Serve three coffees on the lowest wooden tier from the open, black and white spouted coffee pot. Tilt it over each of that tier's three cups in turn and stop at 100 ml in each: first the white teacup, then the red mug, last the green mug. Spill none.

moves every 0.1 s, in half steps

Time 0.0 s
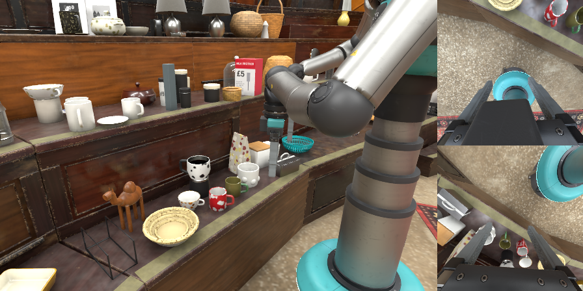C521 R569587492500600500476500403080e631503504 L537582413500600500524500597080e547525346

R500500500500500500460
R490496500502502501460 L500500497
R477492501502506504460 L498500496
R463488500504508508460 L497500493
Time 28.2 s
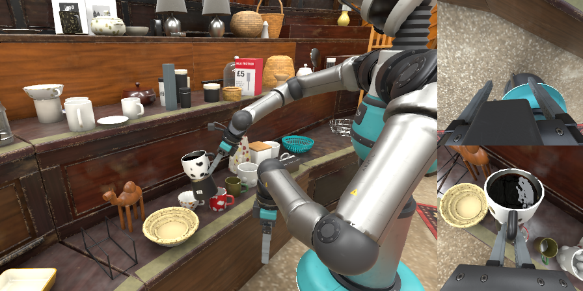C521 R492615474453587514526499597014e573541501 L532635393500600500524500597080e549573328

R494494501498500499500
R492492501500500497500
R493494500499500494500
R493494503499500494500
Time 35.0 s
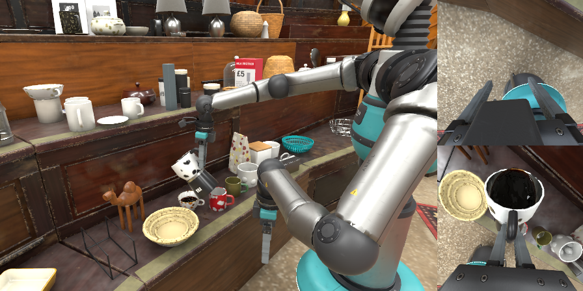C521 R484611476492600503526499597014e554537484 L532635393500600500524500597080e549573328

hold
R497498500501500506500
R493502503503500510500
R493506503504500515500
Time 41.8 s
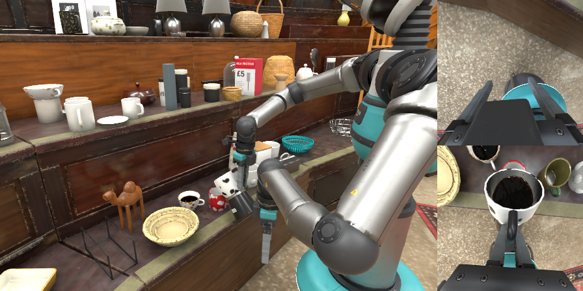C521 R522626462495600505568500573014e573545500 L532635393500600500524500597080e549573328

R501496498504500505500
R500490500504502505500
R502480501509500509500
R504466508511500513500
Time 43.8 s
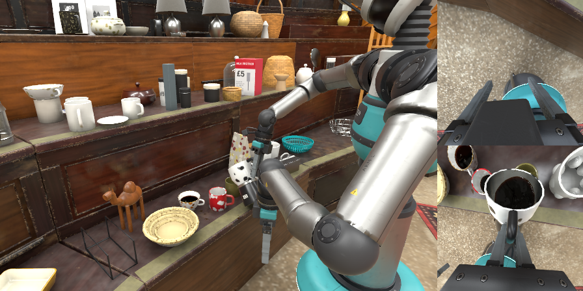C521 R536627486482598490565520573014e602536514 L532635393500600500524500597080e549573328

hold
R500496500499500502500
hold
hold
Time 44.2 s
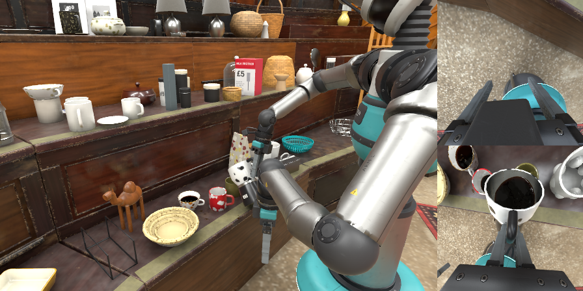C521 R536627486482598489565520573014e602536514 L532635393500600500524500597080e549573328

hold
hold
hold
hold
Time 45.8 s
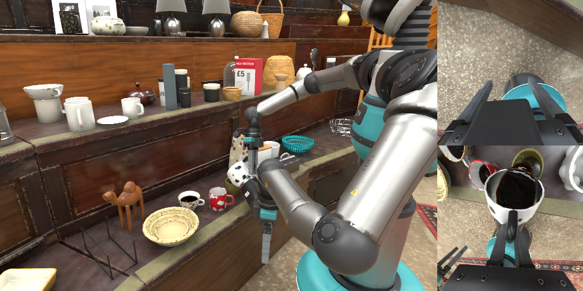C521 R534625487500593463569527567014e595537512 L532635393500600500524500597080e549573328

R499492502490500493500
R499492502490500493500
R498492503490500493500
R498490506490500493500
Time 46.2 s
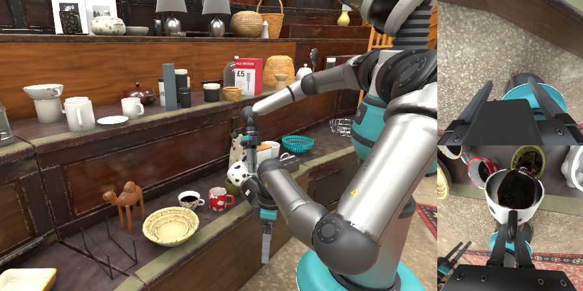C521 R534624488505590457571528565014e592539511 L532635393500600500524500597080e549573328

R497490505490500493500
R495490504489500495500
R495490507489500495500
R495488507490500493500
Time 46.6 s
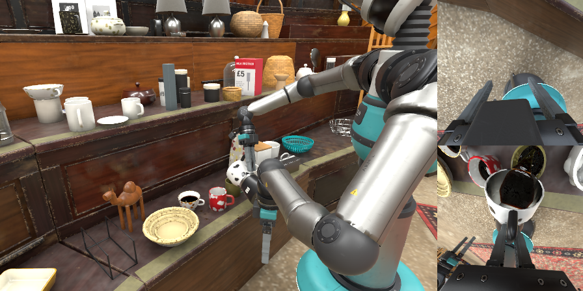C521 R533622489509586450572529563014e588540509 L532635393500600500524500597080e549573328

R495486507490500493500
R494486505489500492500
R495488507489500492500
R497492505
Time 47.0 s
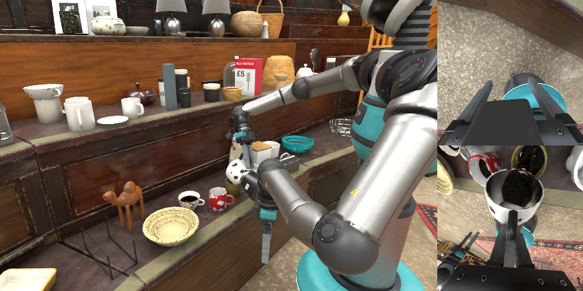C521 R532620490514581443574529561014e582542506 L532635393500600500524500597080e549573328

R504506498510500507500
R510520490524500517500
R513524485531500522500
R510518485528500523500
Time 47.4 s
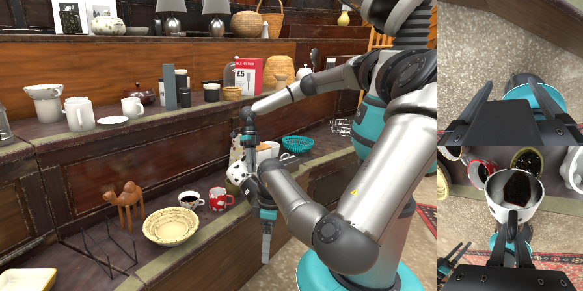C521 R534624488503592460570527566014e591539511 L532635393500600500524500597080e549573328

R505508489517500514500
R503498495
R501486498
R500476500
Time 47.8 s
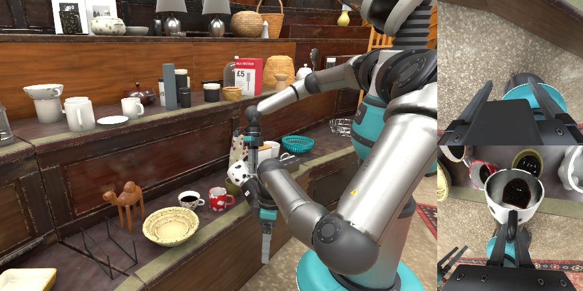C521 R534624487499594465569526567014e595537512 L532635393500600500524500597080e549573328

R494462501502500501500
R488448503505500503500
R475440507513500509500
R461442509523502516500e503468507
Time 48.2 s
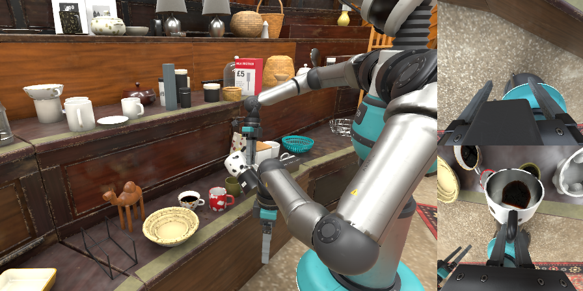C521 R531613488495596472568524569014e597533513 L532635393500600500524500597080e549573328

R446446513530502519500
R436454518535502523500
R423470521540502526500
R417484524542502530500
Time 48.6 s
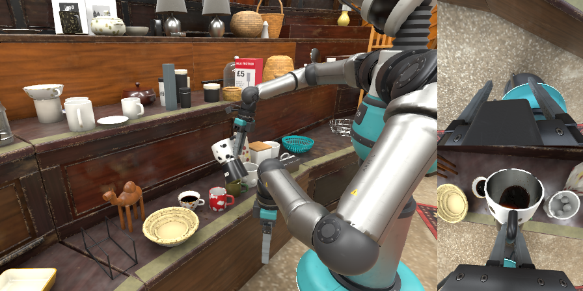C521 R516605493477597501566515574014e593530513 L532635393500600500524500597080e549573328

R414506527544502531500
R413526529544504531500
R416548531543504529500
R422558530539502528500
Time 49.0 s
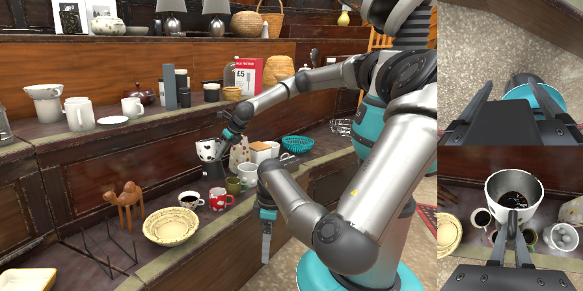C521 R497613499457585531565505576014e582536508 L532635393499600500524500597080e549573328

R433570526534502524500
R445574522529502521500
R461576517521502512500
R479568512513502507500
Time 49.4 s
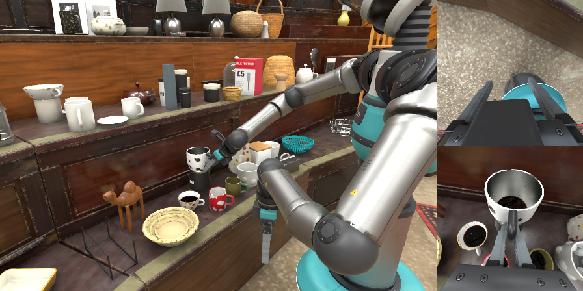C521 R486628503448572546566500575014e572548497 L532635393499600500524500597080e549573328

R493554507507500505500
R500538503
R503526502
R502520501
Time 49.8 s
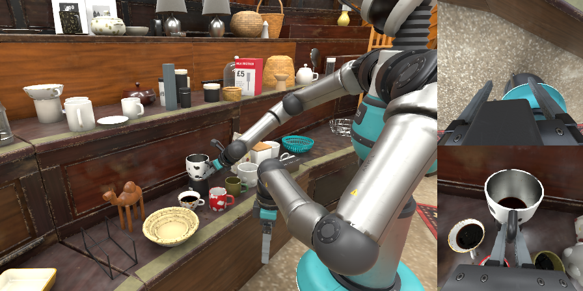C521 R486636503447571547566500575014e570554492 L532635393500600500524500597080e549573328

R503514502
R500508500
R500504500
hold
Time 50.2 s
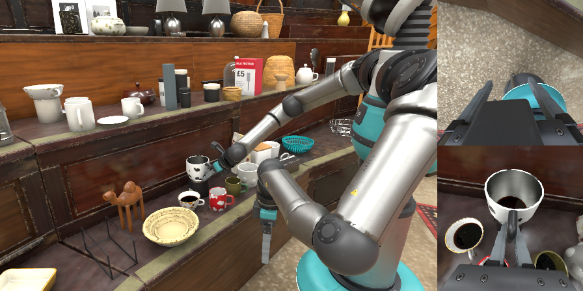C521 R486638504447570547566500575014e570555491 L532635393500600500524500597080e549573328

hold
R502500501501500498500
hold
R502502501501500498526
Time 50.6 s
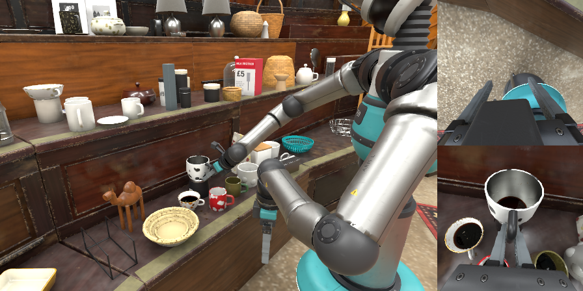C521 R486638504447570547566500575014e570556491 L532635393500600500524500597080e549573328

hold
hold
hold
hold
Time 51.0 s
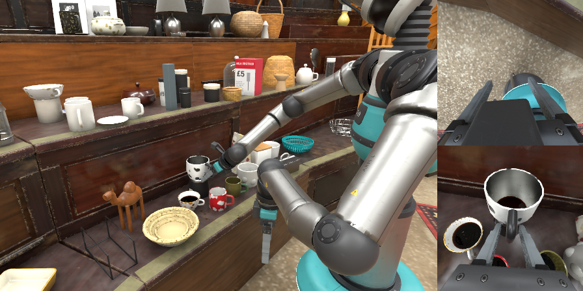C521 R486638504447570548566499575040e570556491 L532635393500600500524500597080e549573328

hold
hold
R505494493
R511484488
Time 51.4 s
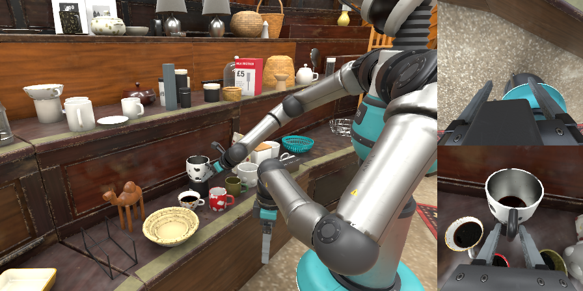C521 R487638503447570548566499575040e570555491 L532635393500600500524500597080e549573328

R523468482e511478525
R531454473500500500540
R536440470
R536428470
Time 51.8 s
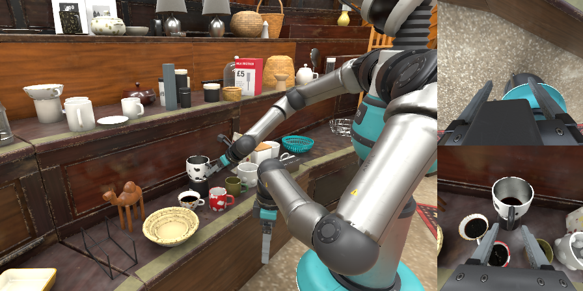C521 R493628498447570547566499575050e574550498 L532635393500600500524500597080e549573328

R531418473
R526412477
R520420482
R514434488
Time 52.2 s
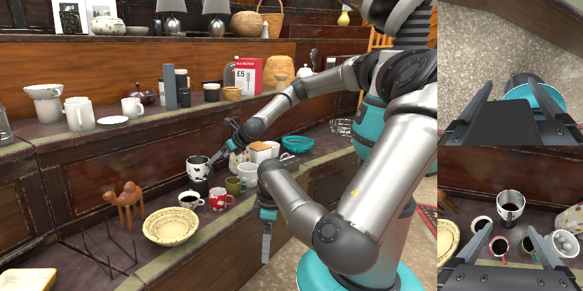C521 R499611493447570547566499575080e578543504 L532635393500600500524500597080e549573328

R507460493
hold
hold
hold
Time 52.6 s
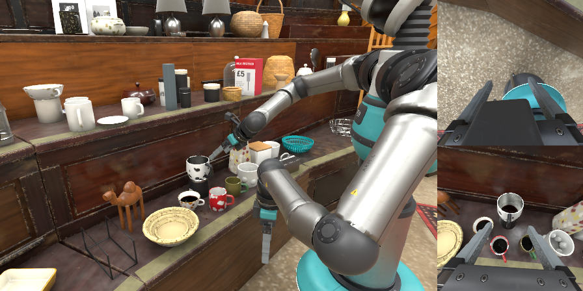C521 R500606492447570548566499575080e579540505 L532635393500600500524500597080e549573328

hold
hold
hold
R500502497
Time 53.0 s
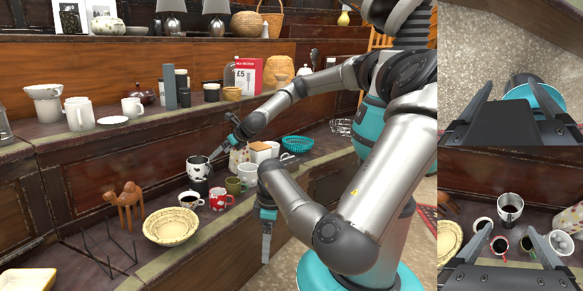C521 R499606492447570548566499575080e579541505 L532635393500600500524500597080e549573328

hold
hold
hold
hold
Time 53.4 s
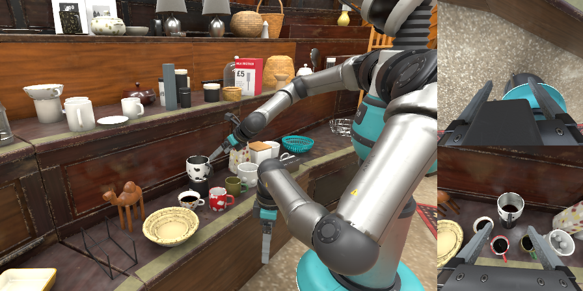C521 R499606491447570548566499575080e579541505 L532635393500600500524500597080e549573328

hold
hold
hold
hold
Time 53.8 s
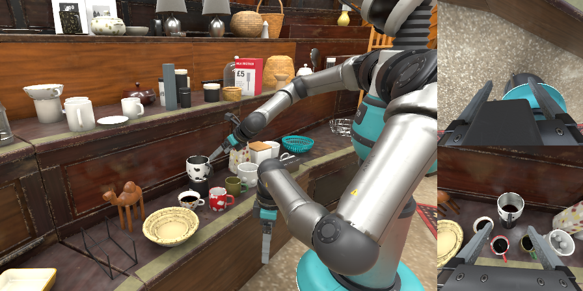C521 R499606491447570548566499575080e579541505 L532635393500600500524500597080e549573328

hold
hold
hold
hold
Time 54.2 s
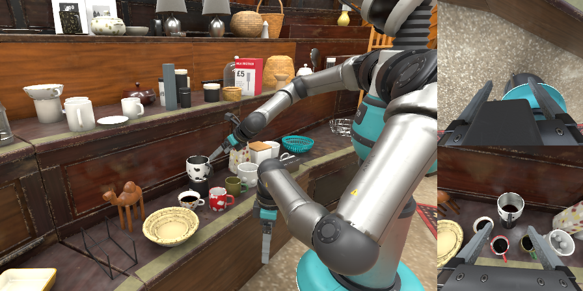C521 R499606492447570548566499575080e579541505 L532635393500600500524500597080e549573328

hold
hold
hold
hold
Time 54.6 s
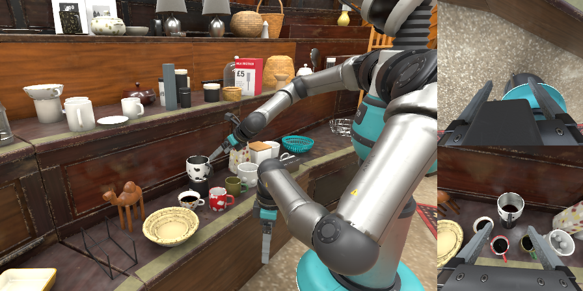C521 R499606492447570548566499575080e579541505 L532635393500600500524500597080e549573328

done
